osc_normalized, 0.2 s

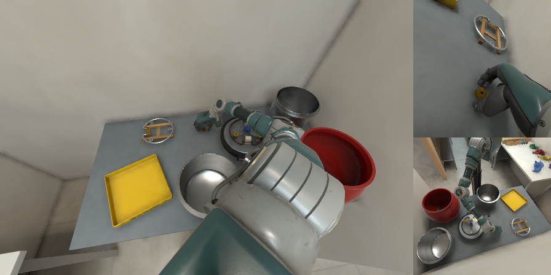R 473 -446 16, 0 -1 -100, 83 56 -1, 38, tips 15 21 124, 23 73 126, 6 73 125, -10 41 61, -21 40 56. Base. Head -48 56. Camera 100 -59 732, 37 -41 -83, -74 -67 0

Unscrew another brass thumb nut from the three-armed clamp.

[0.002, -0.001, 0.059, 0.000, 0.000, 0.000, 0.21, 0.000, 0.000, 0.000, 0.000, 0.000, 0.000, 0.000, 0.000, 0.000, 0.000, 0.001, 0.006, 0.000, 0.000, 0.000, 0.000, 0.000, 0.000, 0.000, 0.000]
